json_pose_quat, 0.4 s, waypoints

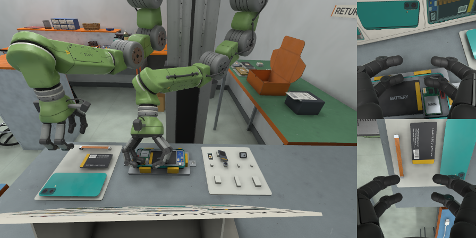R 470 -390 84, 0 0 -100, 100 0 0, 52, tips 18 -34 133, 18 34 133, -18 34 133, -18 -34 133. L 536 -151 41, 63 2 -78, -14 -98 -14, 44, tips 18 30 131, 18 -30 131, -18 -31 131, -18 22 123. Base. Camera 861 -71 440, -82 2 -57, 0 100 3
{"right": {"position": [0.470, -0.390, 0.084], "rotation": [0.001, -0.708, -0.707, 0.000], "gripper": 0.052, "thumb": [0.018, -0.034, 0.133], "index": [0.018, 0.034, 0.133], "middle": [-0.018, 0.034, 0.133], "ring": [-0.018, -0.034, 0.133]}, "left": {"position": [0.536, -0.151, 0.041], "rotation": [0.041, -0.938, 0.088, -0.331], "gripper": 0.044, "thumb": [0.018, 0.030, 0.131], "index": [0.018, -0.030, 0.131], "middle": [-0.018, -0.031, 0.131], "ring": [-0.018, 0.022, 0.123]}, "base": [0.000, 0.000, 0.000]}

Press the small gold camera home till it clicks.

{"right": {"position": [0.473, -0.390, 0.084], "rotation": [0.002, -0.708, -0.707, 0.000], "gripper": 0.053, "thumb": [0.018, -0.035, 0.134], "index": [0.018, 0.035, 0.133], "middle": [-0.018, 0.035, 0.133], "ring": [-0.018, -0.035, 0.133]}, "left": {"position": [0.529, -0.139, 0.046], "rotation": [0.078, -0.941, 0.040, -0.327], "gripper": 0.043, "thumb": [0.018, 0.029, 0.131], "middle": [-0.018, -0.030, 0.131], "ring": [-0.018, 0.047, 0.137]}}
